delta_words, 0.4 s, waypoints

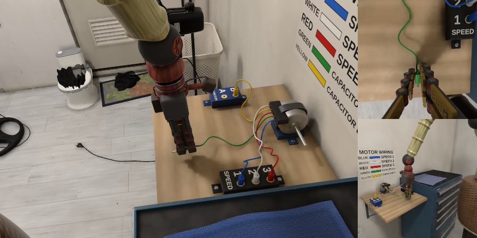R -32 567 484, 10 99 -5, 9 -6 -99, 11. Camera 618, -6 70 71, 100 9 0

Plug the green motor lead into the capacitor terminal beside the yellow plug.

R right 24 up 49 away 52 tipnear 2 cw 2 tipright 21 close 11
